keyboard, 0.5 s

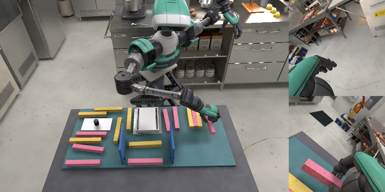R 286 859 767, 14 99 0, 99 -14 6, 15, tips 15 32 124, 23 62 125, 6 62 124, -10 40 58, -21 39 53. L 508 683 1340, 0 100 0, -66 0 75, 96, tips 15 12 123, 21 -106 124, 4 -106 125, -13 -107 122, -28 -104 102. Base. Camera 933, -3 66 75, 100 5 0

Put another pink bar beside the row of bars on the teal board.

R> d41 f7 w67 e6 j4 x15 thumb -1 0 0 index 0 -1 -1 ring -1 1 -1 little 0 1 -1
